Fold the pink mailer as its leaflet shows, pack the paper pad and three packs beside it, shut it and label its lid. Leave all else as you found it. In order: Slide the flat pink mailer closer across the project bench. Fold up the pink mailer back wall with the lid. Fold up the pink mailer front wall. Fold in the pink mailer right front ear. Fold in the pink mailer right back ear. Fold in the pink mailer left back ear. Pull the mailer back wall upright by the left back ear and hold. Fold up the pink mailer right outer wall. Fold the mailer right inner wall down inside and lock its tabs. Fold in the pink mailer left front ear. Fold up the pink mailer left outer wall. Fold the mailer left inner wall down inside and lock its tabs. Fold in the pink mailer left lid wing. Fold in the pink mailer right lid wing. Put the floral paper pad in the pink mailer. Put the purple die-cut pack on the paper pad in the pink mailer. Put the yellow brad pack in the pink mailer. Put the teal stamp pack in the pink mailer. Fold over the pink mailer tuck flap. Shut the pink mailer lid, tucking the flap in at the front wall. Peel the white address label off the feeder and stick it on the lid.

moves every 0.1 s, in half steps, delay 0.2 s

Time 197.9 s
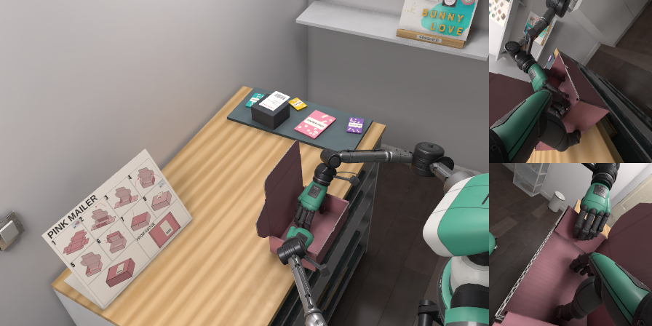C544 R531825518498600500437499422078t515501624i521594625m504594625r487594621l473593608e626791550 L515819481474594522448505415035t515476624i521425625m504427625r488430622l473428609e533770371

L493510501490494511500t500497499i500505500m500503500r500503500l500503500
L493508501490494511500t500497499i500505500m500503500l500503500
Rm500502502 L492508503491494513500t500497500r500503500e502472510
L492508503492496512500t500497500i499505500m500502500l500502500e503472508
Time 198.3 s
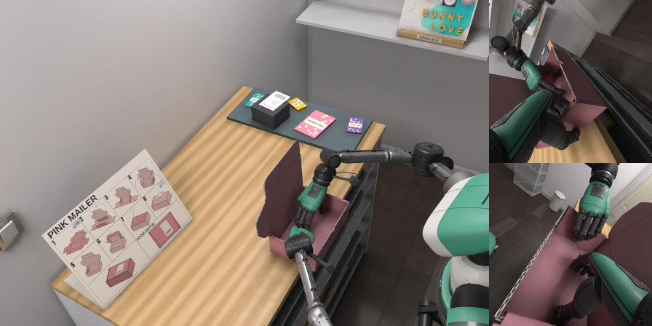C544 R531825518498600501437500422079t515501624i521594625m504594625r487594621l473593608e626791550 L514820481465592515451495413028t515472623i521429625m504430625r488433622l473431609e533766373

L492506503495498506500t500496499i499505499m500503499r500502500l500502500e502486505
Lt500495499i500507499m500504500r500502500l500503500
Rt501504501 L493506501t500494499i500507499r500502500
Lt501493498i500508498m500504499
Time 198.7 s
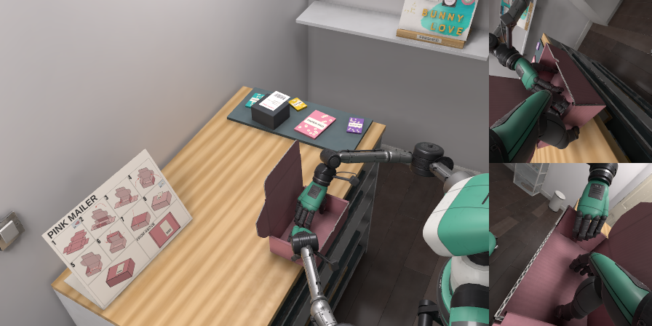C544 R531825518498600501437500422078t515501624i521594625m504594625r487594621l473593608e626791550 L514820481459591511453489412024t515470623i521430625m504432625r488435622l473434609e534762374

R495504502500500500500m500502503 L494504504t501492498r500502499
Lt501491498i500509498m500504499r500503499
Rt500501500 Lt501488497m500504499r500502499l500501500
Rt499497499m499501500 Lt501486496i499508498r500501500
Lt501485495i499510498m500505499
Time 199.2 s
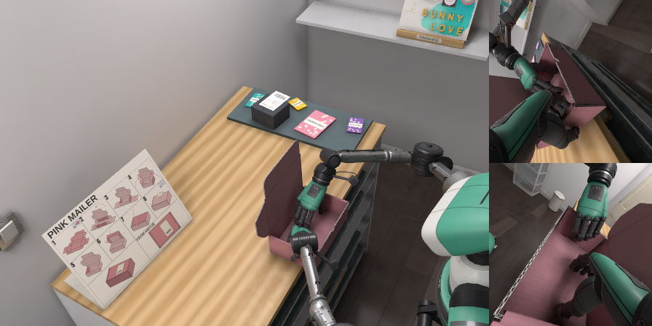C544 R530824518497600500437499422075t516504625i521594625m505594627r487594621l473593608e626791550 L514820481459591510453489412023t515470624i521432625m504434625r488437621l473435609e534762374

R499508502 Lt501484495
R501522503501500494500m499500500 L500504500t502483495i500511498r500502500l500501500
R505542503503500490500t500499500 L504506497t502481494i500511497m501506498
R507548504504500488500m499499500 Lt502480493i500512497m501507498r500502499l500501500
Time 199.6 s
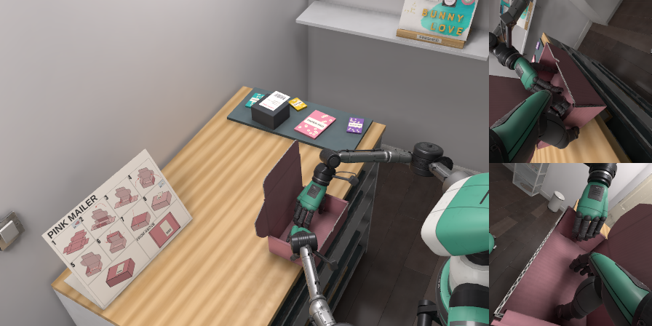C544 R530824518497600500437499422079t515501624i521594625m504595626r487594621l473593608e626791550 L514820481459591511453489412022t515470623i521433625m504434625r488437621l473436609e534762374

R506548505 Lt503479493i500514497r500503499l500501500
Rm500498501 Lt503478492i499514496m500508497
Rt502500501i500499501m500498502 Lt503477492i499515496
R506548505m500497502 L498506499504504496500t504475490
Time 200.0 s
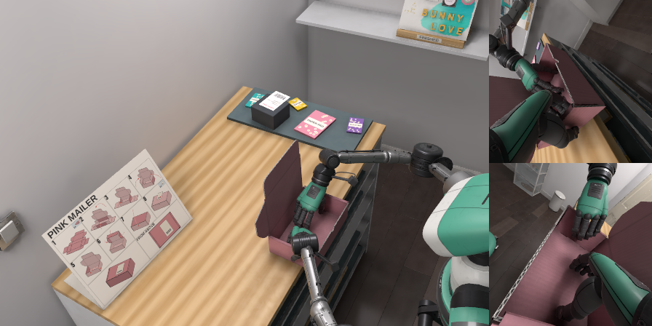C544 R530825518499600501437500422079t513501624i521594625m503595624r487594621l473593608e625791549 L514820480459590511453490412021t514469624i521433626m504434625r487438621l473437609e534762374

Rt503499501 L497504496515510492500
Ri501499500m501497502 L496502496522512488500t505474489i500516495m501508497
Rt503500500m501498501 L495500497522512487500
Rt502506501i500497501m501497501 L495498497524512488500t505474490i500519494m501510497r501505499l499501500
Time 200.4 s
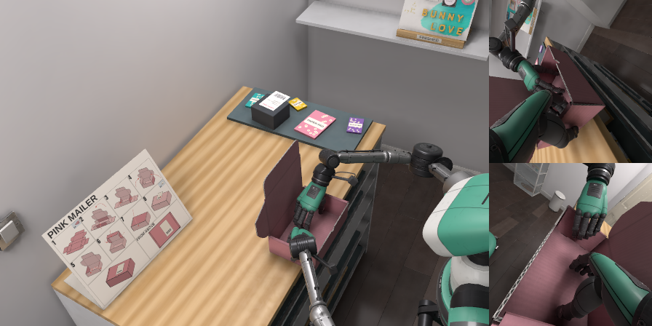C544 R530825518499600501437500422079t513501625i521593626m503595625r487594621l473593608e625791549 L514820480463591520449498414019t514467623i520433626m503434625r487437622l473438609e533768369

Rt502513501i500494501m501496501 L495498497524512488500t505474490m500510497r501505498
Rt502514501i500493501 L496498500518510491500t505473489i500517494m500510497r500505498l500502500
Rt502514500 Lt505473488i499516494m500510497r500505498l500503500
Rt502515501i500492501m501495501 Lt504473488i499514495l501503499
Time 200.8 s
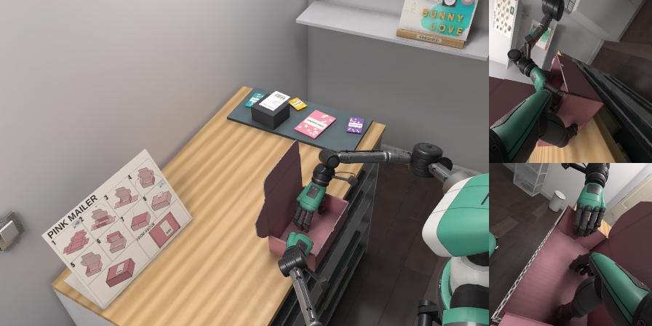C544 R530825518499600500437500423078t513501625i521593626m503595625r487594621l473593608e625791550 L513820479473589538443517420009t515463622i521439625m504439625r488439621l472438609e534778364

Lt505473487r501504499l501504499
Rt502513501i500492501 Lt505471485i500513495m501507497
Lt505470485
Lr500504499
R506546505t502511501i500493501 L498502508507502504500t504476489i499510496m500505497r500503499
R506540505t502510501i500494501m501496501 L494510508518504509500t503483493i499506498m500504498l500502499
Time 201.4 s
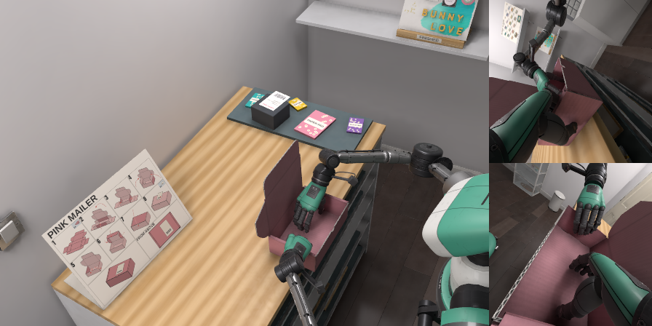C544 R530825518499600500436500423078t513501625i521593626m504595625r487594621l473593608e625791550 L513820479474588540442518421004t515461622i521443624m504442624r488441621l472440609e534778364

Rt502509501 L491516509520506510500t502488496i499503499m500502499r500502499
Rt502508500i500495500 L489520508518506509500t502491498i500502500m500501500e506530488
Rt502507500 L488526510512504506500t501494499i500501500
Rm501496501 L489530508t500494498i501500500m499500500r500501500l501502500
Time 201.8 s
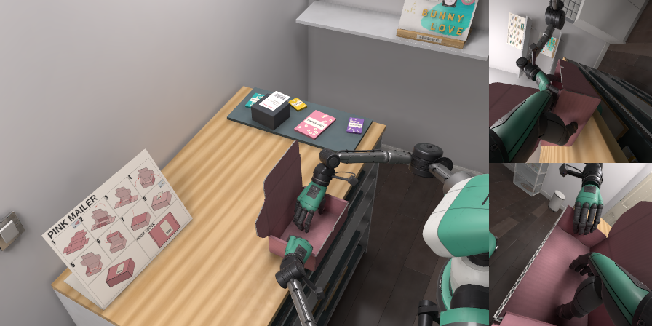C544 R530825518499600501436500423078t513502625i520594626m503596625r487594621l473593608e625791550 L513820479471582549437523425005t516462622i521442624m504442624r488441621l472439609e536783360

Rt503506501m501495501 L491532504t500494498i500499500r500499501l500501500
Rt503504501i501496501m501495501 L491536504i500502499
Rt503503501i501497501m501496501 L491540504t500494498m501500500
Rt503502500 L492542503t501494499
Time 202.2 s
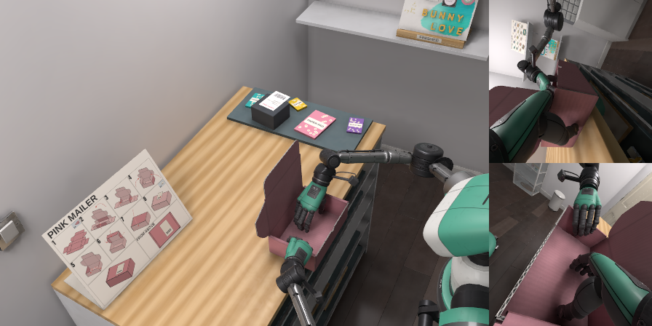C544 R531825518499600501436500423078t512502624i520594625m503596624r487594621l473593608e625791550 L512822480469580552437523426009t515465623i521440625m503442624r488441621l472440609e536784360

R502538505 L492542503t501494499i500501500
Rt503504501i501495501m501495501
Rt503503501i501496501 Lt502494498
Rt503502500i501497500
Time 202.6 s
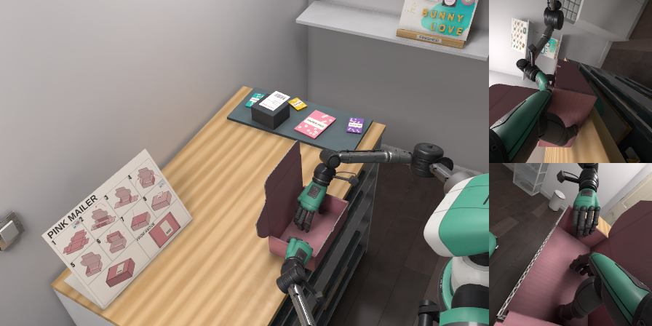C544 R531825518499600501436500423078t512503624i520595625m503597624r487594621l473593608e625791550 L512823480470580551438524426010t514466624i521442624m505442624r488441621l472440609e536784361

Rt503503500i501496500 L489540504
Rt503505501
Rt503503501
R503532504501500494500t503502501i501497501m501496501 L493532501502502501500
R501524503500500496500t503501500 L497520501500500500500
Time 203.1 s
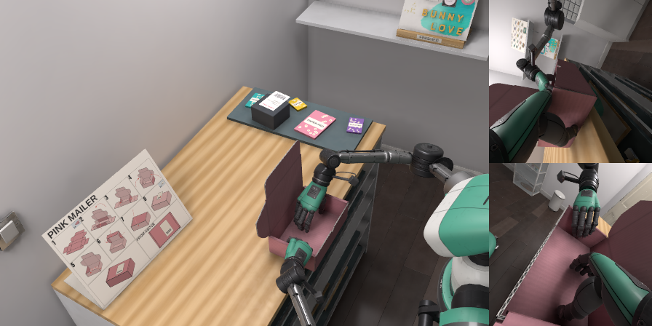C544 R531825518499600501436500423078t512502624i520594625m503597624r487594621l473593608e625791549 L512823480470581551438524426010t514466623i521442624m505442624r488441621l472440609e536784361

R495520511t503500500i500498500 L495516511
R486520524t503501500 L486516524
R477520542t502501500 L475516541504502502500
R467520557501500498500 L466516554e493508557
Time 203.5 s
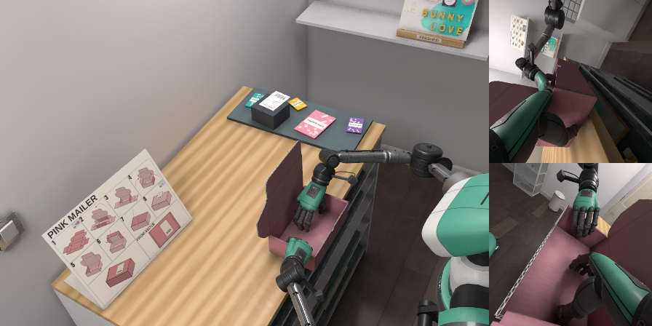C544 R530825519500600500437500423078t516501624i521593625m504595624r487594621l473593608e624791549 L512823481470581550438524425009t514466623i521442624m505442624r488441621l472440609e535784362

R460520565t498500500 L461516563
R459520567i500500501 L459516567t500495499
R459518567 L459516567502498501500l500501500
R459518567 L458516566
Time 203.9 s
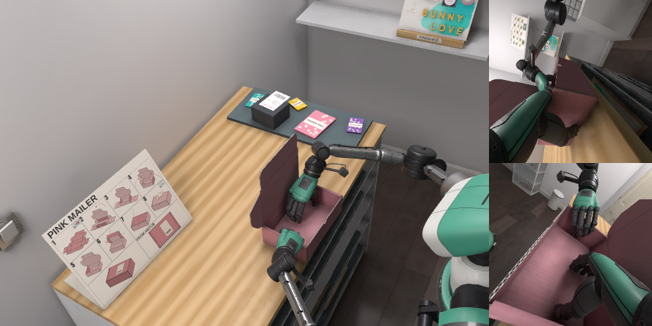C544 R523825531500600500437500423077t518501624i521592625m504593624r487594621l473593608e617791547 L505823492471581551438524426009t514466623i521442624m505442624r488441621l473439609e534785376

R458518566503498499500 L459516564i500499500
R459518564t498500500 L461516563499498502500
R465518556 L468516555
R473518545 L473516545501498503500i500501500
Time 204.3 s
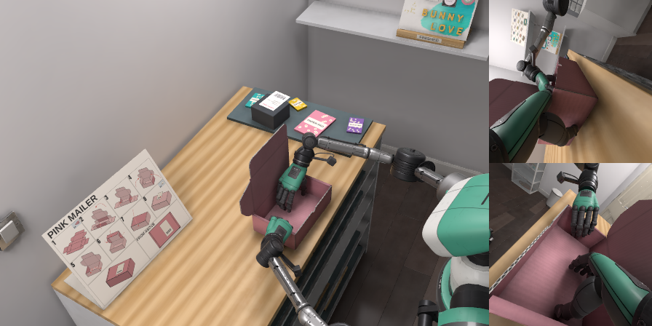C544 R515825543500600500438500422077t517501624i522593626m504594625r487594621l473593608e606789542 L497823505471581551438525425010t514466624i521441624m505442624r488441621l473438609e536786393

R483518529 L481516529
L490516515
R495518509
hold
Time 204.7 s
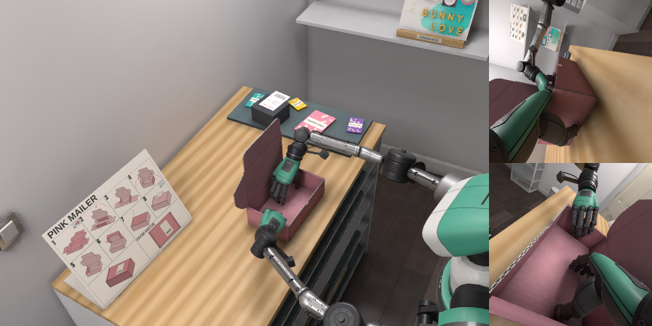C544 R512825549500600500438500422077t517501624i522593626m504593625r487594621l473593608e600786539 L494823510470581551439525425009t514466624i521442624m505442624r488441621l473438609e539785402

hold
R497518505 Li500499500
R499518502 L496516503 B501499500
R501518498 L498516499 B503498499
R502518496 L501516498i500501500 B504497499
R504518493 L503516495 B505497499
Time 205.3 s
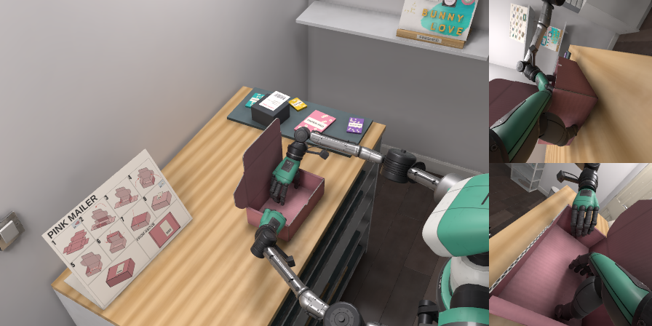C544 R512825549500600500438500422077t516501624i522593626m504593625r487594621l473593608e600786540 L494823510470581551439525425009t514466624i521441624m505442624r488441622l473438609e538785402

R505518491 L505516491e491502473 B506496499
R506518488e517504511 L505516489500498500500l499502500 B508495499
R508518484502500496500 L507516486 B509494499
R509518482 L506516483i500499500 B510493498
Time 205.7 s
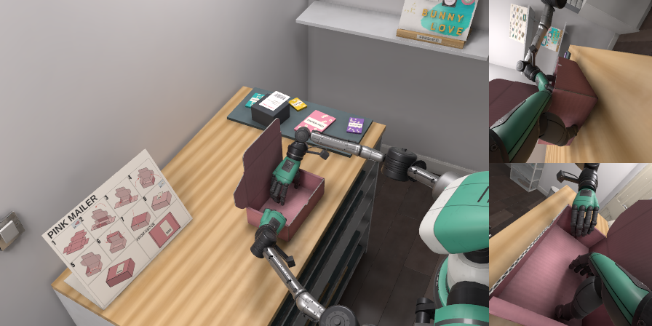C544 R512825549500600500438500422077t516501624i522593626m504593625r487594621l473593608e602787545 L494823510470581551439525425009t514466624i521442624m505442624r488441622l473438609e534785399

R508520479502498496500 L508516479l500503499 B510493498
R511520479 L510516480499498502500t500495499 B511493498
R513520475 L511516479i500501500 B512492498
R514520473 L511516474l500502500 B512491498
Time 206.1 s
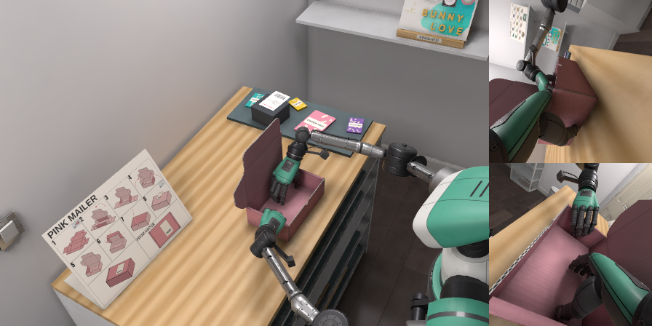C544 R511825549499600500438500422077t516501624i521593626m504593625r487594621l473593608e604789551 L494823510470581551439525425010t514466624i521441624m505442624r488441622l472439609e529785396

R514520473 L513516475 B513491498
R514520471502498496500 L514516473502498501500 B513491497
R514520471 L514516471l500503499 B514491497
R515520470 L514516471i500499500 B514491497
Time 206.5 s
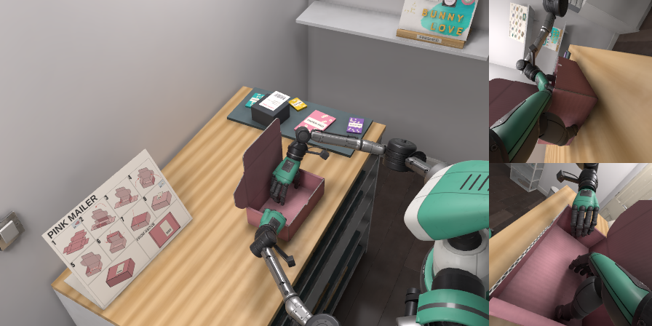C544 R511825549499600500438500422077t515501624i521593626m504593625r487594621l473593608e605790559 L494823510470581550439524425009t514466624i521442624m505442624r488441622l472439610e524785393

R515520470 L514516473499498502500i500500501 B514491497
R515520470 L514516471e500494460 B513491498
R515520470503498495500 L514516473i500501500l500502500e501494462 B513491498
R514522471 L514516473t500494498i500502499m500501500 B513491498
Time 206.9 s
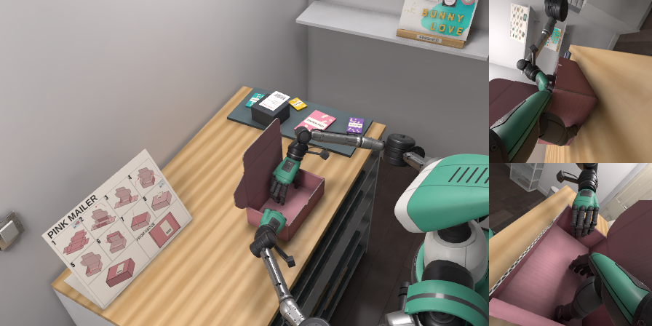C544 R511825549499600500437499422077t515501624i521592626m503593625r487594621l473593608e606791566 L494823510470581550439524425010t514466624i521441625m505442624r488441622l472439609e519784391

R514522471 L514516473 B513491498
R514522471 L513516475l500503499 B512492498
R514522473503498495500 L512516477t500494499 B512492497
R513522475 L512516477501498503500 B511493498
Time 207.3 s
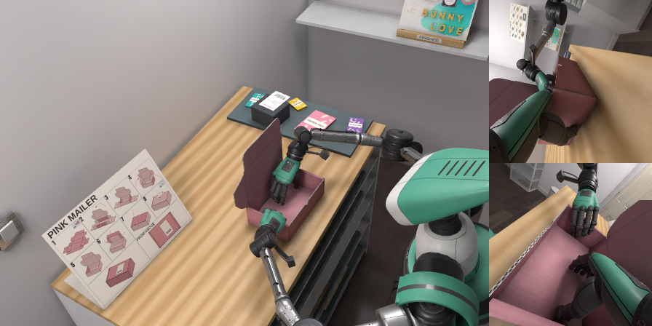C544 R511825549499600500437499422077t515500624i521592626m503592625r487594621l473593608e606792573 L494823510470581551439524425008t514465624i521443624m505442624r488441622l472439610e516783390

R511522479 L510516480 B510493498
R510522480 L509516482 B509494498
R509522482503498495500 L508516484 B508495498
R510522485 L506516488 B507495499
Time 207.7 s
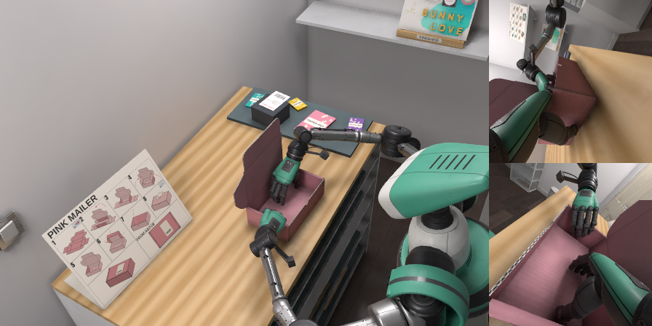C544 R511825549499600500437499422077t515500624i521592626m504592625r487594621l473593608e606792578 L494823510470581551439524425008t513466624i521443624m505442624r488441622l472439609e513782389

R507522486 L505516489502498501500 B506496499
R507522490 L504516493 B505497499
R504522493 L500516496 B503498499
R502522496 L498516499 B502498500
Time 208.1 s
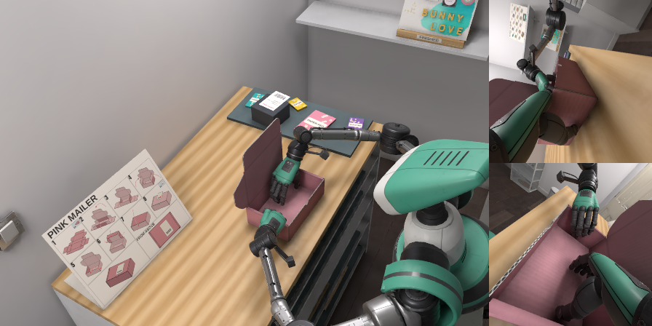C544 R511825549499600500438499422077t515500624i521592626m503592625r487594621l473593608e606792581 L494823510470581550439525425008t513466624i521443624m505442624r488441622l472439609e512782388

L499516502
hold
hold
R494506504501500498500 L496500503500500500500t501491497m500501500r500501500
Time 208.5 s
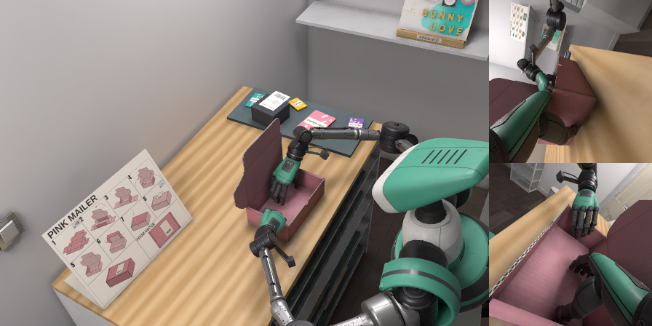C544 R511825549499600500437499422077t515500624i521592626m503592625r487594621l473593608e606792581 L494823510470581551439525425008t513466624i521443624m505442624r488441622l472439609e512782388

R492510507 L496498503t501490497i500502500m500502500l501502500
L498496504499500506500t500497499i500501500m500501500l500501500
R498512504 L503494504495500509500t500501500i500499500m500499500r500499500l500499500
L504492504495500509500t500502500i500498499m500498499r500498500
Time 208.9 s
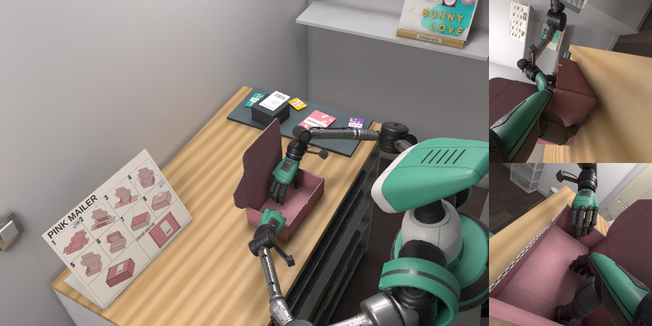C544 R510825550499600500437499422078t516500624i521593626m504593625r487594621l473593608e605792581 L494822510471582550439524424007t513465624i521443625m505443625r488441622l472438610e512781389

L507492504494498508500t500502500i500497500m500497500r500497500l500497500
L507480499487498504500t500502500i500497500m500497500r500497500l500497500
L509466496481496497500t500505500i500494501m500494501r500494500l500493500
L511448492475494492500t501511500i500488501m500489501r500490500l500490500e495442518
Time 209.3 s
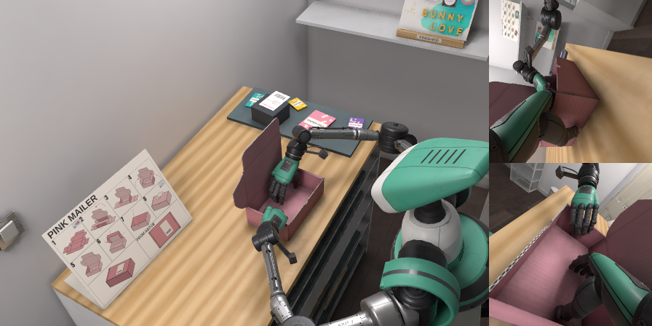C544 R510825550499600500437499422078t516500624i521593626m504592625r487594621l473593608e605792581 L495820510465582545438516423014t513469624i521441624m505440625r488439622l472436610e511776390

L512434490471492486500t502514500i500483501m500484500r500486500l500487500
L512428490470492480500t501512500m500487500r500488500l500488500
L506434492471492478500t501507500i500493500r500492500
L493452487479488476500i500497500
